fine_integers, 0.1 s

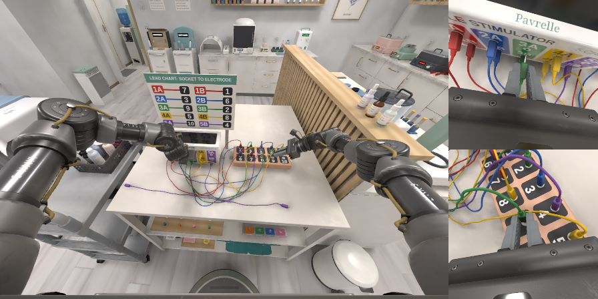R 708 -293 82, 24 70 -67, 95 -32 0, 12. L 659 186 100, 55 -3 -84, -6 -100 -1, 12. Base. Head 0 45. Camera 131 0 692, 71 0 -71, 0 -100 0
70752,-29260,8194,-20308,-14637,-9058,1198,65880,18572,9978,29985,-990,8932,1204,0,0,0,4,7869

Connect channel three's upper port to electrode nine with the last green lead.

70719,-29211,7798,-20306,-14635,-9054,0,66833,18484,10058,29973,-996,8946,0,-1,1,-3,24,7864
